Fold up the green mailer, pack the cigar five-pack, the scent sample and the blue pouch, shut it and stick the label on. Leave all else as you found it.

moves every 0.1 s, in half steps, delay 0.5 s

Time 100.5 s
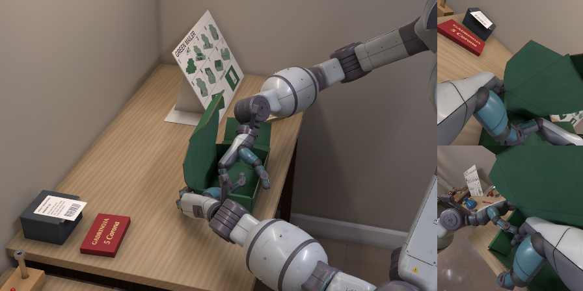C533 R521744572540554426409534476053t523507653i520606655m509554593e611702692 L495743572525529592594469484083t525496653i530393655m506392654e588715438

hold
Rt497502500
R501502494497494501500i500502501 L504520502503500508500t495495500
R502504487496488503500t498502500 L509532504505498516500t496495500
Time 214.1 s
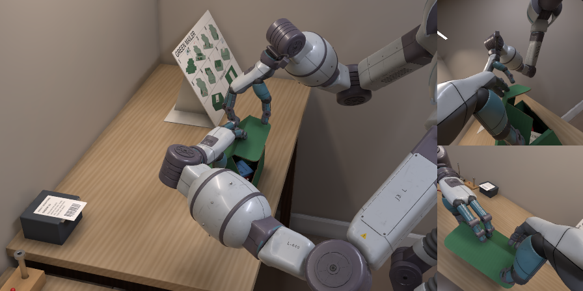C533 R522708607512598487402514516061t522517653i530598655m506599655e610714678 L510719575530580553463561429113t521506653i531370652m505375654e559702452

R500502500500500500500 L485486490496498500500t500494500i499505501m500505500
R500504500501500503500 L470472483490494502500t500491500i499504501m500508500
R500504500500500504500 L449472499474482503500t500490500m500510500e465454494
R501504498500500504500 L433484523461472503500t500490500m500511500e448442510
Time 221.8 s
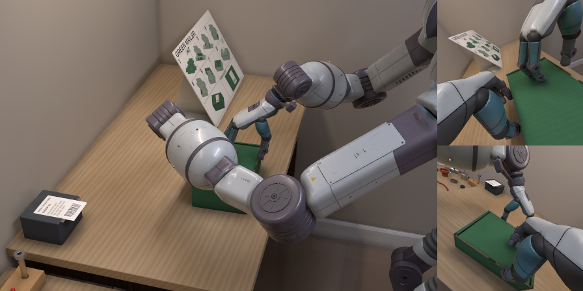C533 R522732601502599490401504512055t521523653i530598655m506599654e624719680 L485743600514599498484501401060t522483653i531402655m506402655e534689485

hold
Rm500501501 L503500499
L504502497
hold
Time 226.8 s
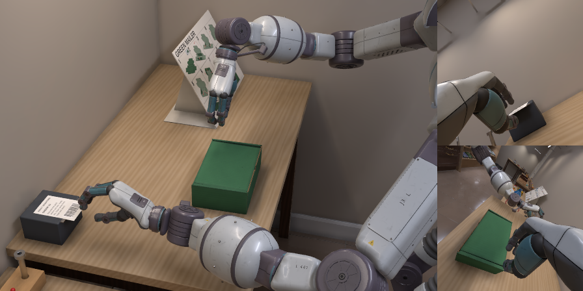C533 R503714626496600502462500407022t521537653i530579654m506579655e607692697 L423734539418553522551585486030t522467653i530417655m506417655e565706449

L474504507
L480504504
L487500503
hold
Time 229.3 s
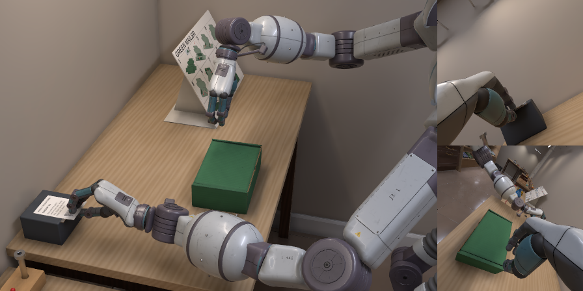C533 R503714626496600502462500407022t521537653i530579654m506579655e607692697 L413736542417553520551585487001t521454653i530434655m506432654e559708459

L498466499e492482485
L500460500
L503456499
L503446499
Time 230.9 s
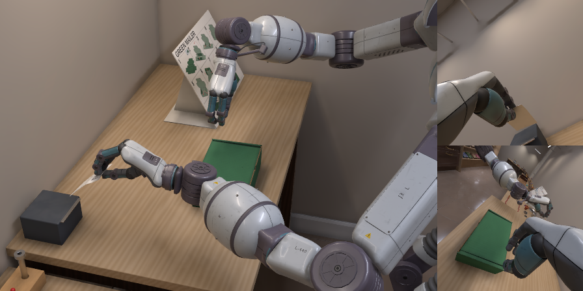C533 R503714626496600502462500407022t521537653i530579654m506579655e607692697 L433711551417553520551585487000t521452653i530436654m506432654e561699445

L598498559e516538530
L598504564500498500500e516544539
L597506566e516546548
L596502567e518546554
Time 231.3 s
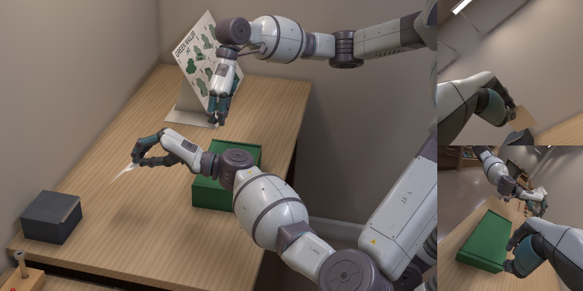C533 R503714626496600502462500407022t521537653i530579654m506579655e608692697 L456710563417553520551585488000t521452653i530436654m506432654e566704446

L594506566e521548557
L594506566e523550562
L594506566500498500500e525548566
L596504567e527546571
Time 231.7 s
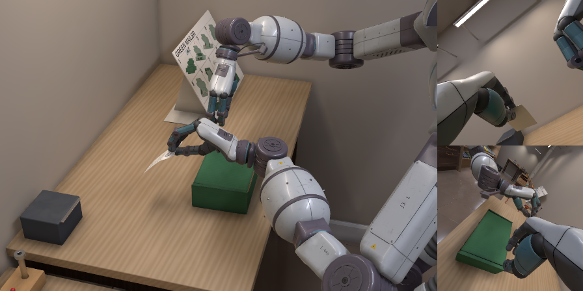C533 R503714626496600502462500407022t521537653i530579654m506579655e607692697 L478710576417553519552585488000t521452653i530436654m506432654e570712451

L573502551
L535504524
hold
L498502499
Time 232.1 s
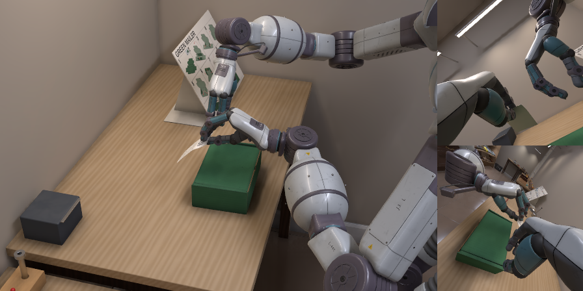C533 R503714626496600502462500407022t521537653i530579654m506579655e607692697 L499710590417553519552585488000t521452653i530436654m506432654e574723463

hold
R495504493 L500508500
R486510480 L500522500
R479514465 L503532499
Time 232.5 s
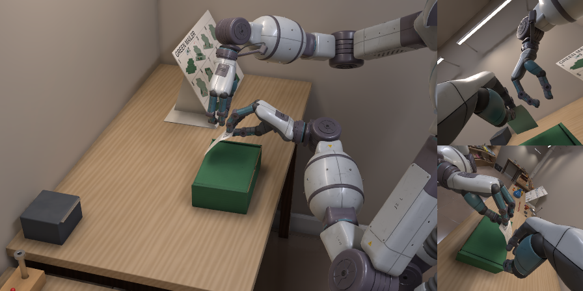C533 R503714626496600502462500407022t521537653i530579654m506579655e607692697 L514711600417553518551585489000t521452653i530436654m506432654e579730474

R477514455 L505534498
R484516447 L511530496e510502494
R489520446500500500500 L515528496e509502491
R492522447 L518530495e515504492
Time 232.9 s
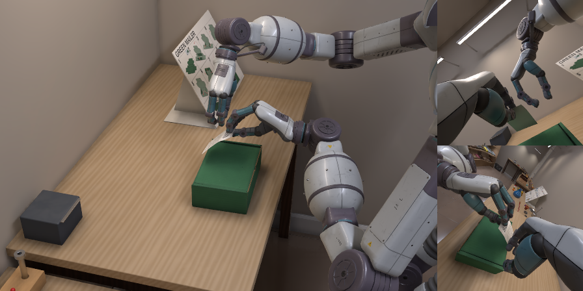C533 R502714625496600502462500407022t521537653i530579654m506579655e607692696 L514711600417553518551585489000t521452653i530436654m506432654e579730474

R493524452 L520532496e517506493
R495526460 L520530496
R499530475 L515530496
R503530486 L513526497
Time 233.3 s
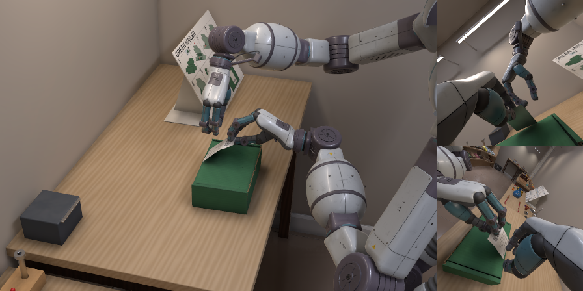C533 R498718616496600502462501407022t521537653i530579654m506579655e601695690 L515718600417553518552585489000t521452653i530436654m506432654e582731473

R502532492 L510526498
R501530494 L507518499
R502526496 L503510499
R501526498
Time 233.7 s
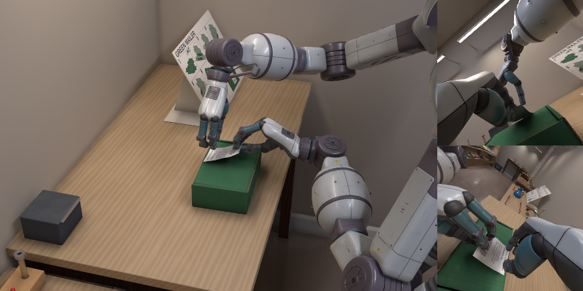C533 R497723606497600502462501407022t521537653i530579654m506579655e598698684 L519725599417553518552585489000t521452653i530436654m506432654e585732471

R500526500
R501528503
hold
hold
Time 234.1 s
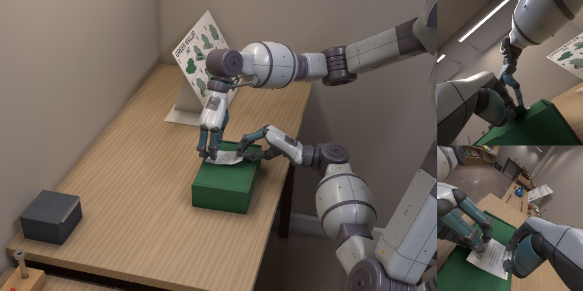C533 R497730603496600502462500407022t521537653i530579654m506579655e599701683 L521730599417553518551585489000t521452653i530436654m506432654e588733470

Ri500502501 L499500502
Rt501504499i500499500m500499499
Ri500500501 Lt500498499i500502499
R501526503t501502500i500501500m499500500 L497496501t500499500i500501500
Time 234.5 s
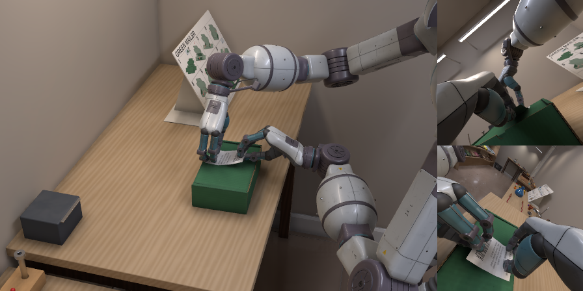C533 R497732603496600502462500407022t521536653i530578654m506579654e600702682 L522730598417552518551585489000t521453653i530435654m506433653e588733470

R501524503t500499501i500502501m500502501 L497492501t500501500i500499500m500499500
R501522503i500503501 L499492502
R499520502t500497501i500503501 L499494502t500501500i500499500m500498500
L499492502t500501500i500498500m500498500
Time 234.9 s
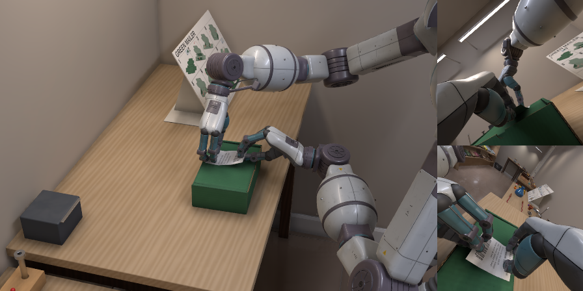C533 R497732603496600502462500407022t521536653i530578654m506579654e599702682 L522731598417553518551585489000t521453653i530435654m506433653e588733470

Ri500504501 L502492501t500505499i500494500m500495500e494496499
Rt500496501i500505501m500501500 L508494497t501509499i500489500m500492500
L515496496t501508499m500493501
Rt500495501i500506501 L524496496
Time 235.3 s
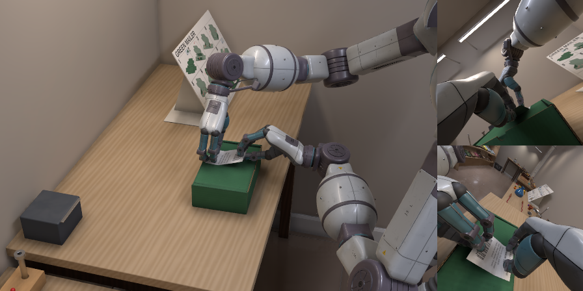C533 R497732603496600502462500407021t521537653i530578654m506580654e599702682 L522730599417553518552585489000t521454653i530434654m506432653e588733471

L529494496
Rt496496500 L529496496
Ri500505502 L524496496t499499499
Rt495497500 L520498496t499497500
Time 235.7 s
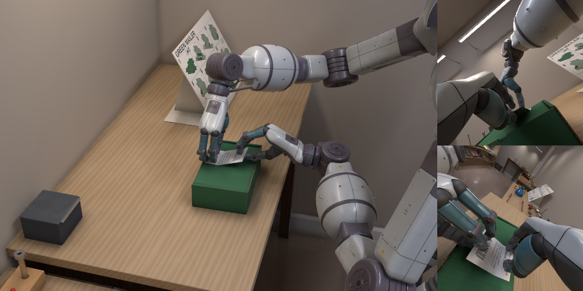C533 R497732603496600502462500407021t522537653i530578654m506580654e599702682 L521729598417553518551585489013t521461653i530429654m506427653e587733470

Rt497499500i500504501 L511500496t500497501
Rt499505500i500500499m500499500 L503502499t500497501
Rt500507498i500498499m500498499
Rt500508498
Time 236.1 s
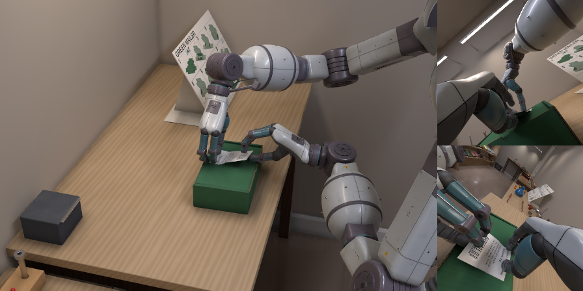C533 R497732603497600502462500407026t524535653i530581654m506581654e599702682 L526728598417552518551585489022t522465653i530423655m506423654e590734469

Ri500496500 L497502501
Rt500504499i500498500 Le493498501
Rt500503500
Rt500503500i500498500
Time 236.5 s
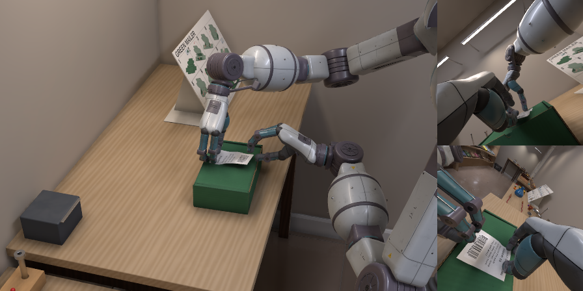C533 R497732603496600501462500407026t522534653i530581654m506581654e600702682 L530727597417553518551585489019t521462653i530423655m506423654e592734469

R500516504t500503500 L501500498t500502500i500498500m500498500
R500502504t500501500i500499500m500501500 L512494486t500505500i500495500m500495500
R505488503t500496501i500501501m500503501 L522486469t500508500i500492500m500492500
R530486493502502501500t500493501i500503501m500504501 L522482455t500510500i500490500m500490500
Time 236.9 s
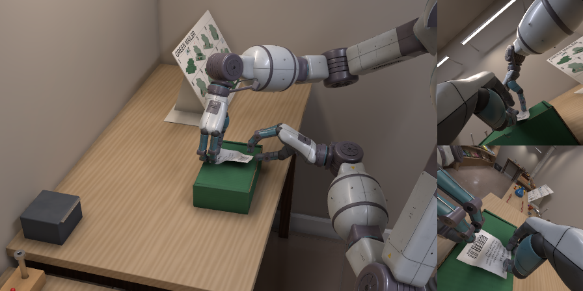C533 R497732602496600501462499407020t522538652i530580654m506579653e600702682 L530727597417553518551585489018t521461653i530423655m506423654e591734469

R554492482t500493501 L515482447t500511500i500489500m500489500e506476447
R543514485500502500500 L503482439t500511500i500489500m500489500e499468439
R513526495 L493484432t500512500i500489500m500489500e498462432
R500526500 L485488430t500512500i500489500m500489500e500458428
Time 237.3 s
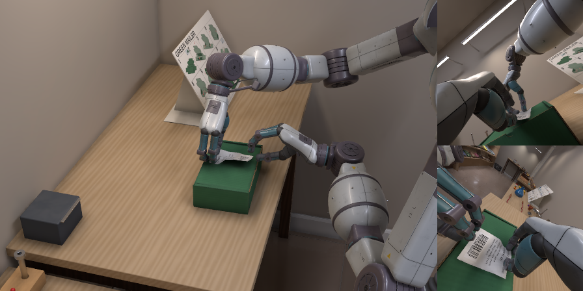C533 R497732603496600501462500407019t522540652i530580654m506579653e600702682 L531727595417553518552585489022t521463653i530421655m506421654e592734467

R497512501 L483488429t500508500i500493500e501454429
R497498501t499500500 L485488430e501452429
R502484501 L485486430e501448429
R525484494 L485484430e502442432
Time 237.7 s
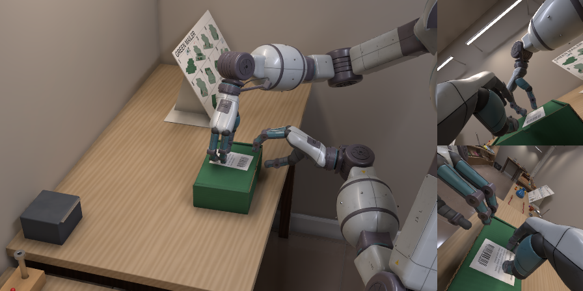C533 R505730601495600502461500408029t522533653i530583655m506583654e604703685 L534722584417553518551585489048t521476653i530407655m506407654e593729456

R547496490 L488484434e504442437
R539518493 L495492460e503464462
R515528496 L500498487
R500524500
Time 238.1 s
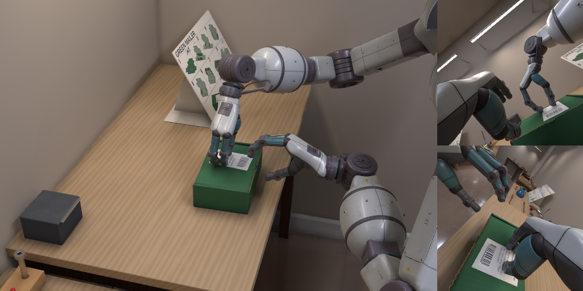C533 R505732600496600502461500408030t522532653i530583655m506583654e605704685 L532719569417553518552585489069t521487654i530397655m506397654e594719440

R496512503
R496498503t500501500
R502484501
R525482494
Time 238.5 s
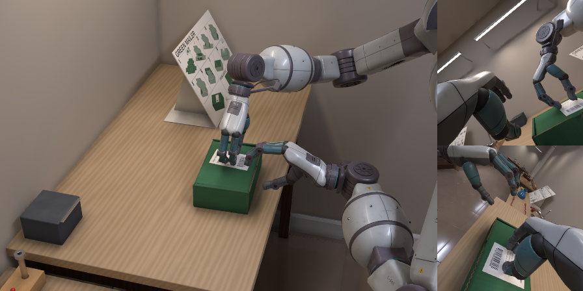C533 R512731599496600502461500408030t521532653i530583655m506583654e609705687 L529716556417553519552585489069t521487654i530397655m506397654e594708427

R547494490
R539518493
R515530496 L500500500
R499524497
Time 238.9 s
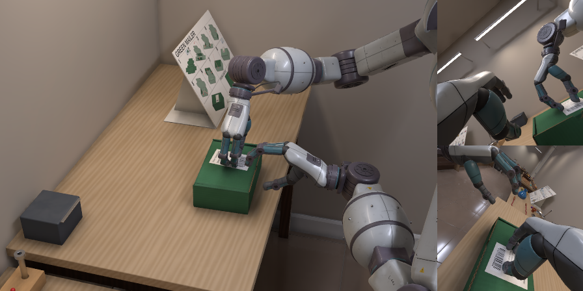C533 R512732599496600501461500408030t521532653i530583655m506583654e609705687 L529716556417553518552585489070t521487654i530397655m506397654e594708427

R497512501
R497496501
R498476504
R501452512
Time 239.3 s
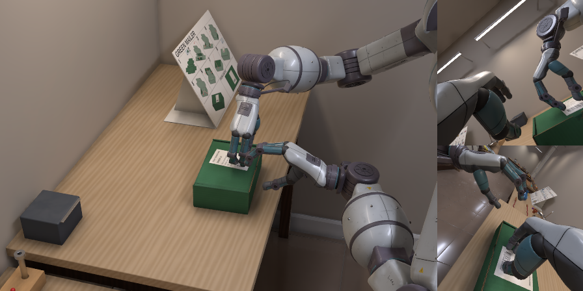C533 R519731597496600502461500408029t521533653i530583655m506583654e613706689 L529716556417553518552585489070t521487654i530397655m506397654e594708427

R506438523
R516442539
R523446554
R527452567
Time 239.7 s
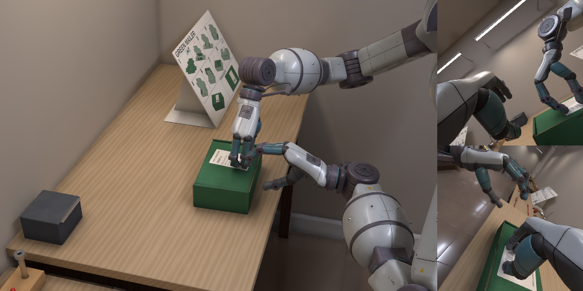C533 R519732597496600502461500408029t521533653i530582655m506583654e613706689 L529716556417553518552585489070t521487654i530397655m506397654e594708427

R531456573
R535458575501500498500e546458552
R533460570
R518474545
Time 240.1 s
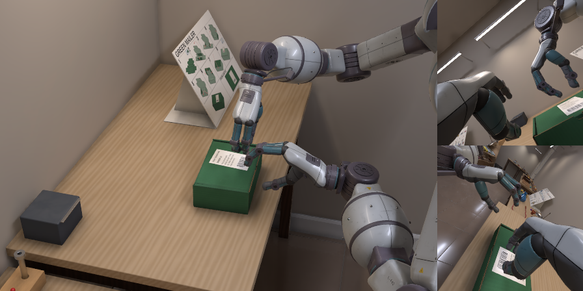C533 R521720602496600502461500408029t521533653i530583655m506583654e613701693 L529716556417553518552585489070t521487654i530397655m506397654e594708427

R506494514
hold
hold
hold
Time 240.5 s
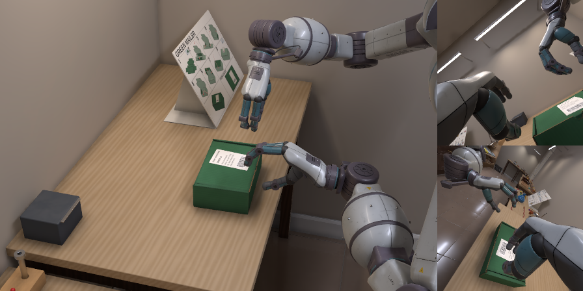C533 R527710617496600502461500408029t521533653i530583655m506583654e622693704 L529716556417553518552585489070t521487654i530397655m506397654e594708427

hold
hold
hold
hold
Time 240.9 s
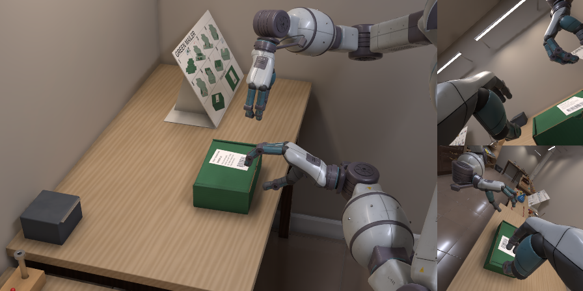C533 R530707623496600502461500408029t521533653i530583655m506583654e626690707 L529716556417553518552585489070t521487654i530397655m506397654e594708427

hold
hold
hold
hold
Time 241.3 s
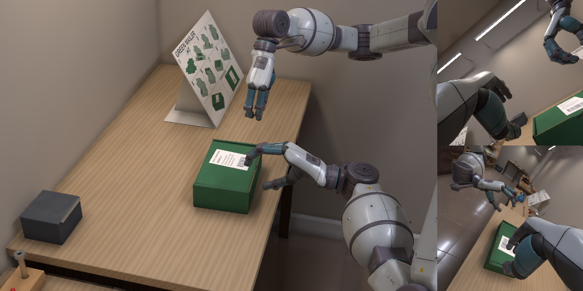C533 R530707623496600502461500408029t521533653i530583655m506583654e625690707 L529716556417553518552585489070t521487654i530397655m506397654e594708427

hold
hold
hold
hold
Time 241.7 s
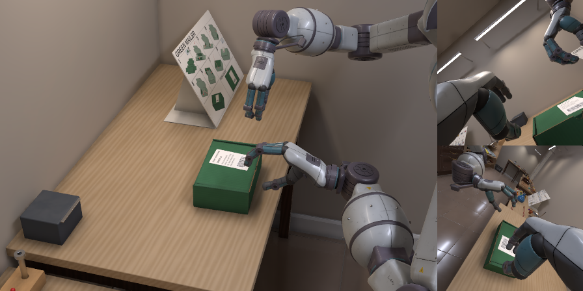C533 R530707623496600502461500408029t521533653i530583655m506583654e625690707 L529716556417553518552585489070t521487654i530397655m506397654e594708427

hold
hold
hold
hold
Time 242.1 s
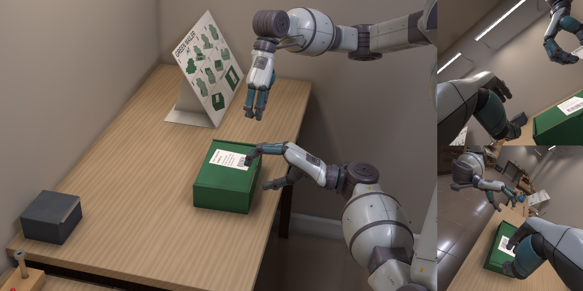C533 R530707623496600502461500408029t521533653i530583655m506583654e625690707 L529716556417553518552585489070t521487654i530397655m506397654e594708427

done
